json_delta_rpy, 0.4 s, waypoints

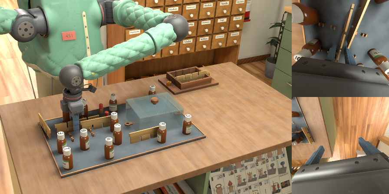R 598 -620 284, 0 0 -100, 0 -100 0, 110. L 658 -258 36, 0 0 -100, 99 -13 0, 26. Base. Camera 1794 -727 861, -71 50 -50, 56 83 4

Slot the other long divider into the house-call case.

{"right": {"position": {"x": 0.1, "y": 0.5, "z": 0.3}}, "left": {"position": {"x": -0.5, "y": 0.4, "z": -0.1}, "rotation": {"roll": -0.1, "pitch": -0.2, "yaw": 0.1}, "grip": 0.00}, "base": {"forward": 0.1, "left": -0.1, "turn_left": 0.0}}
